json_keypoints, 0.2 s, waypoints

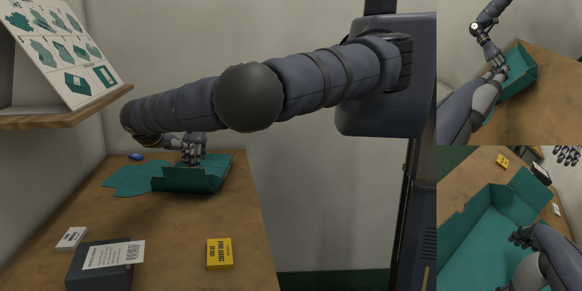R 583 -142 57, 0 2 -100, -7 100 2, 87, tips 15 -4 125, 21 99 125, 4 98 125, -12 100 122, -28 98 106. L 529 203 160, 2 -15 -99, -12 98 -16, 29, tips 55 -104 74, 27 -143 97, 4 -152 104, -18 -145 97, -40 -123 85. Base. Camera 174 928 487, 29 -91 -31, -96 -29 -4
{"right": {"points": [583.1, -144.5, 176.7, 586.4, -195.0, 55.5, 578.6, -88.5, 58.0], "thumb": [14.7, -3.6, 124.7], "index": [21.0, 98.5, 125.2], "middle": [4.0, 98.0, 125.3], "ring": [-12.4, 99.5, 121.7], "little": [-27.9, 97.7, 105.8]}, "left": {"points": [527.1, 221.6, 278.4, 526.5, 226.9, 156.0, 532.3, 179.2, 163.6], "thumb": [55.1, -104.1, 74.0], "index": [27.0, -143.3, 97.2], "middle": [4.3, -152.1, 104.0], "ring": [-17.8, -144.7, 97.2], "little": [-40.4, -123.3, 84.7]}, "base": [0.0, 0.0, 0.000]}

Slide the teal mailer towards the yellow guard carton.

{"right": {"points": [582.4, -144.0, 176.6, 585.9, -195.2, 55.4, 577.9, -87.4, 57.9], "thumb": [15.4, -5.1, 124.5], "index": [21.0, 98.1, 125.1], "middle": [4.0, 98.0, 125.2], "ring": [-12.5, 99.5, 121.7], "little": [-28.2, 99.9, 105.1]}, "left": {"points": [526.4, 221.9, 277.6, 525.8, 227.2, 155.3, 531.6, 179.5, 162.8], "thumb": [55.3, -103.7, 74.1], "index": [26.9, -142.7, 97.7], "middle": [4.3, -153.6, 101.4], "little": [-40.4, -123.0, 84.1]}, "base": [0.1, 0.0, 0.000]}
